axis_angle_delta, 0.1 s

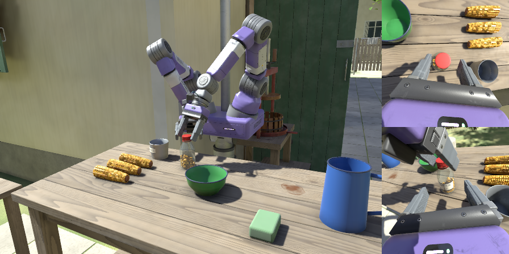R 427 16 903, 85 40 -34, 42 -91 0, 88. L 501 49 929, 53 -18 -83, -23 -97 6, 66. Camera 1402 572 1252, -84 -47 -27, -48 88 -4

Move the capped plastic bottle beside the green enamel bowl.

left position: 0.1 0.1 -0.3; rotation: 0.10 -0.51 -0.86 8.6
